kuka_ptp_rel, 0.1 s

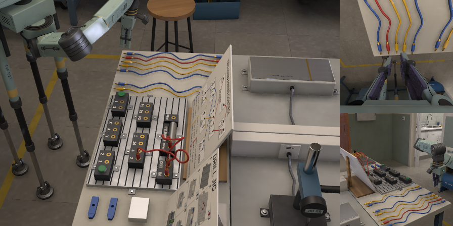R joints 17 114 -72 114 -52 101 72, 466 259 109, -13 -14 -98, 53 -85 5, 20. Torso joints 575. Base. Camera 1672 -865 1199, -48 56 -68, 77 64 -2

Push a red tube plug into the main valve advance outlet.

PTP_REL {A1 -1.19, A2 0.18, A3 -0.69, A4 0.01, A5 -0.07, A6 -0.76, A7 0.80}
